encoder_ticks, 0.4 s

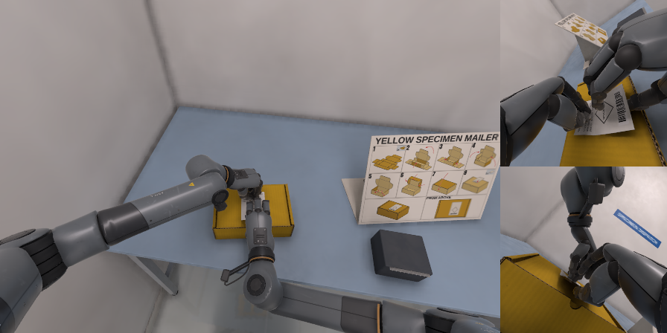R joints 14 28 -76 87 -74 -72 116, 475 -10 890, 77 0 -64, 64 1 77, 26, tips 17 24 123, 25 67 125, 6 67 124, -14 67 121. L joints 35 38 -60 96 55 -37 -9, 543 -7 876, 7 -13 -99, -43 89 -15, 0, tips 16 -42 122, 24 -51 125, 6 -50 124, -13 -52 121. Torso joints 768. Base. Head 0 50. Camera 127 0 1519, 64 0 -77, 0 -100 0
2210,2369,1179,3043,1212,1230,3365,26,17,24,123,25,67,125,6,67,124,-14,67,121,2446,2475,1360,3142,2677,1629,1943,0,16,-42,122,24,-51,125,6,-50,124,-13,-52,121,768,0,0,2048,2049,2617

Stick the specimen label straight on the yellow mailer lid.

2192,2375,1171,3062,1199,1216,3359,30,17,21,123,25,68,125,6,68,124,-14,69,121,2446,2474,1359,3138,2678,1630,1941,0,18,-52,119,23,-45,122,6,-48,123,-13,-52,121,768,0,0,2048,2048,2617
